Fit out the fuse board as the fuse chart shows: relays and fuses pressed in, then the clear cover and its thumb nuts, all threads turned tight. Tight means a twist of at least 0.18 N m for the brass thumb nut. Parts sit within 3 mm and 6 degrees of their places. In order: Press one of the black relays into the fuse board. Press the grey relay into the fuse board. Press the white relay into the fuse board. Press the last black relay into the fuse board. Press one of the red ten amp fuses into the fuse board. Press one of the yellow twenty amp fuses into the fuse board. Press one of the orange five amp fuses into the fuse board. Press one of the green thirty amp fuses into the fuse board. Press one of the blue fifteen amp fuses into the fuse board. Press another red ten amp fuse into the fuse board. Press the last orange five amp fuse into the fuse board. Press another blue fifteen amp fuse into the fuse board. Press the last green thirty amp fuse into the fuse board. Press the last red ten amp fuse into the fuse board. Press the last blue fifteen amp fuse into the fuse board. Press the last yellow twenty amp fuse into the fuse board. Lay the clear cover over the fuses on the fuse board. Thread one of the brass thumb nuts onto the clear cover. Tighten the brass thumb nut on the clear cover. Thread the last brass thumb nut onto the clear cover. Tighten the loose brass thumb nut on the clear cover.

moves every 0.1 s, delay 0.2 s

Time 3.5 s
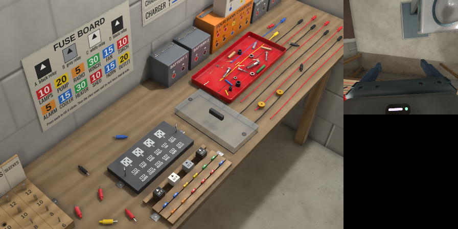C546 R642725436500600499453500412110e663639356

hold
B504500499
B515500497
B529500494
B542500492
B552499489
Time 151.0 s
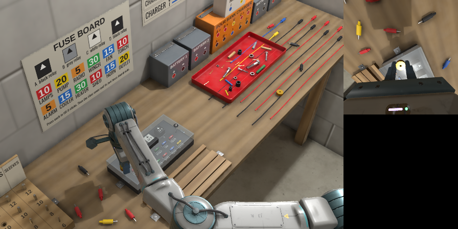C546 R464770450500600500468500595024e512724378

R499501499500556500500
R499501499500556500500e500504499
R499501499500542500500
R499501500500520500500
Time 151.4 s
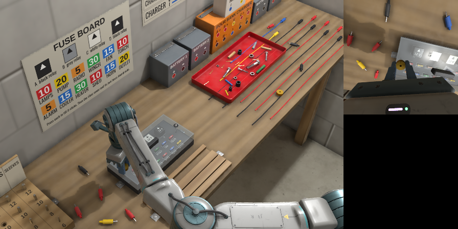C546 R464770449500600500548500588024e512724378

hold
hold
R500501500500500500514
hold
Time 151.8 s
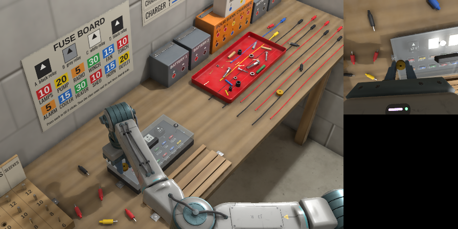C546 R464770449500600500571500571024e512725378

R500500500500499500500
R500499500500486500500
R500500500500465500500e500500500
R500500500500451500500
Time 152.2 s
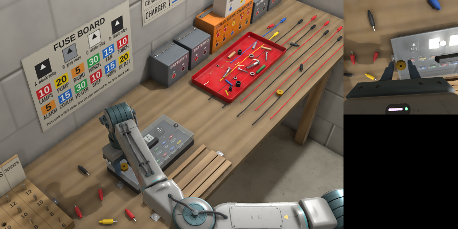C546 R464770449500600500569500572038e512725378

R500500500500447500500e500500500
R500499500500447500500
R500500500500447500500e500499500
R500500500499446500500e500500501
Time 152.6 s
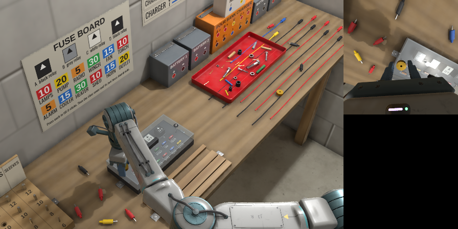C546 R464770449500600500507500600038e512724378

R500500500499446500500
R500500500500447501500e500498499
R500500500500447501500e500501499
R500500500500447500500
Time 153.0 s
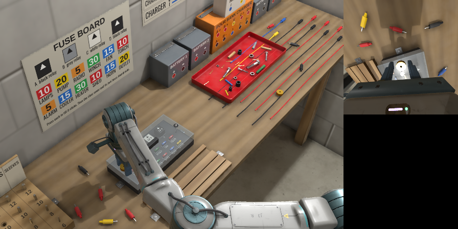C546 R463770449500600500434501575038e512723378

R500500501500447500500e500499501
R500499500500446500500
R501500500500446500500e500499500
R500499500500447500500
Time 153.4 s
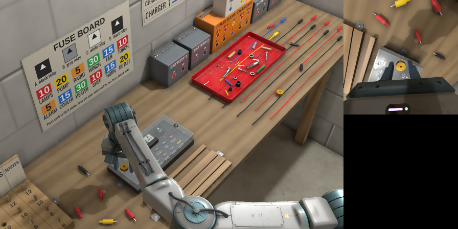C546 R464770449500600500400500507038e512723378

R501500500500447500500e500501499
R500500500500447500500
R500501500500447500500e500499500
R500500500500447500500
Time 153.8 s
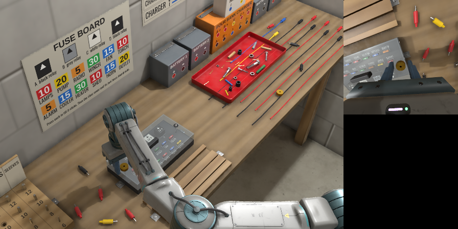C546 R464770449500600500425500434038e512722377

R500500500500446500500e500497501
R500499500500446500500e500498501
R500499500500447500500
R500499500500447500500e500499500
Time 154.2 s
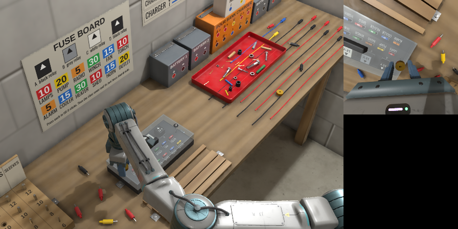C546 R463770449500600500494500400038e512721377

R500500500500447500500
R500501500500447500500e500499500
R500500500500447501500
R501500500500446501500e501496498
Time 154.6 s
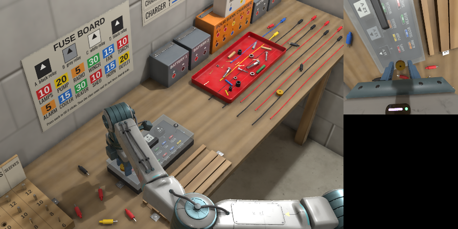C546 R463770449500600500566500425038e513720378

R500500500500446500500e501497499
R500500500500460500500
R500499500500482500500
hold
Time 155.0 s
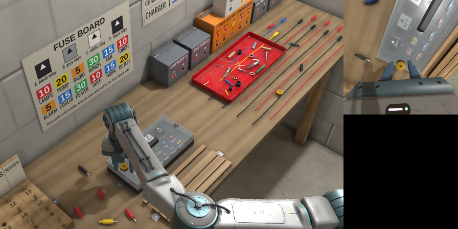C546 R463770449500600500600500492038e513719377

R500500500
R500500500500500500462
hold
hold
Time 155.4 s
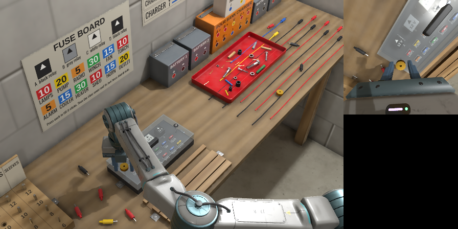C546 R463770449500600500600500500038e513718377

hold
hold
R500500500500514500500e499503501
R500500500500536500500
R500500500500550500500e499505500
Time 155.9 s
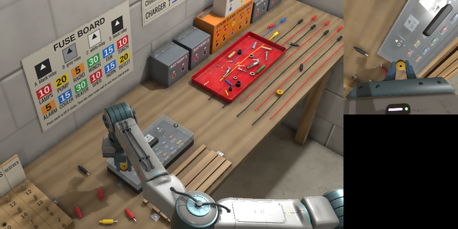C546 R463770449500600500600500498024e513718377

R501500500500553500500
R501500500500554500500e499505500
R501500500500554500500
R501500500500554500500e499506500
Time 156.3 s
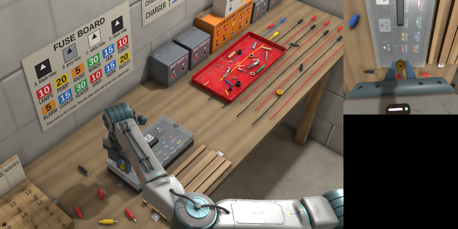C546 R463770449500600500575500434024e513719377

R501500500500554500500
R502500500500555499500e500503500
R502500499500555499500
R502500499500554499500e500503499
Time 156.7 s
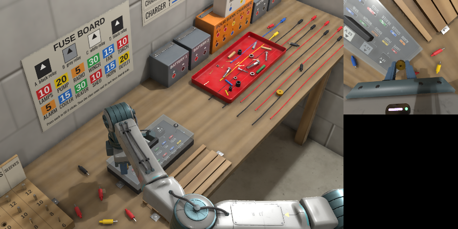C546 R463770450500600500505500400024e512721377

R502500499500554499500e499504501
R502500499500554499500
R502501499499554500500e500504499
R501501498499554500500
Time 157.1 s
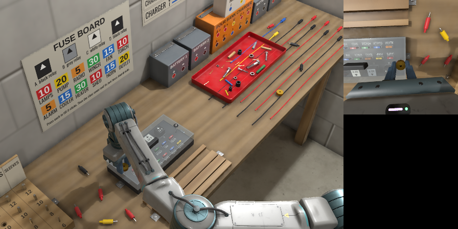C546 R463770450500600501432500427024e512722378

R501501498499555499500e500504500
R501501498499555499500
R501501498499554500500e500504499
R501501498499554500500
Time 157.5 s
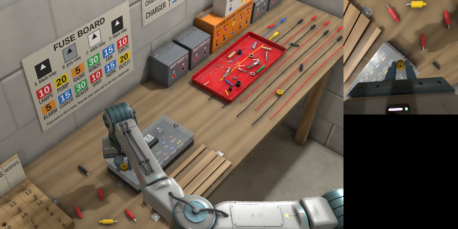C546 R463770450500600501400500499024e512723378

R500501498499554500500e500502500
R500501498499554500500
R500501498499554500500e500501500
R500501498499554500500e500504499
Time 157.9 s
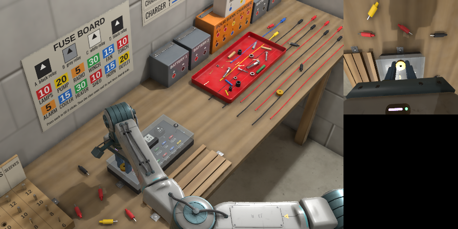C546 R464770450500600500429500570024e512724378

R499501499499554500500
R499501499499554500500e500501501
R499501499500554500500
R499501499500554500500e500503499
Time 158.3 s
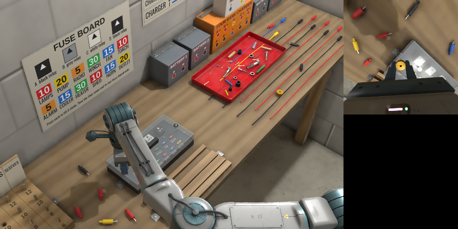C546 R464770450500600500501500600024e512724378

R499501499499554500500
R499501499499541500500
R499501500500519500500
hold
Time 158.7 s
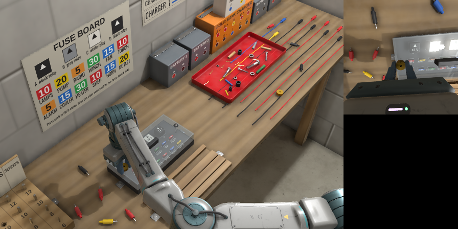C546 R464770449500600500571500571024e512725378

hold
R500501500500500500514
Re500503500
hold
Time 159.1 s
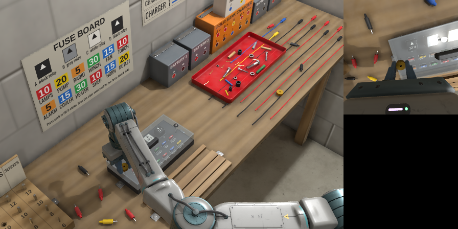C546 R464770449500600500577500564024e512724378

R500500500
R500499500500495500500
R500500500500476500500e500499500
R500500500500457500500e500499500
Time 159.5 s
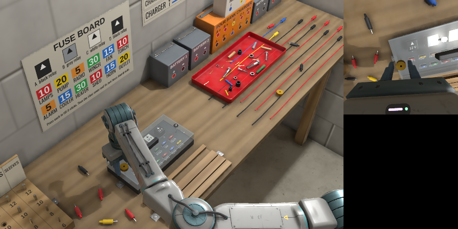C546 R464770449500600500576500565038e512725378

R500500500499448500500e500500501
R500500500499446500500
R500500501500446500500e500501500
R500500500500447501500
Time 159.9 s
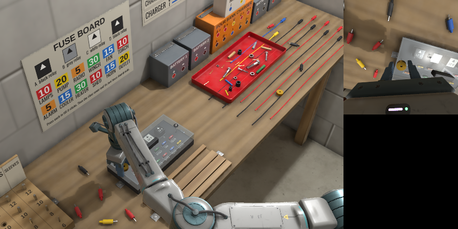C546 R463770449500600500525500597038e512725378

R500500500500447501500e500501499
R501499500500447500500
R501500500500447500500e500499500
R500500500500447500500
